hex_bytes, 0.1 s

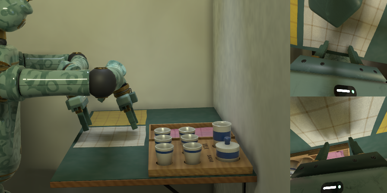R -56 420 1497, 33 95 0, 1 -1 100, 62. L -235 420 1497, 26 97 0, -2 1 -100, 62. Base. Camera 467, -1 21 98, 100 4 0

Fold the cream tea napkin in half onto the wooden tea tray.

8237FE86080080080070A7E57FC85E8008008006EB800800800
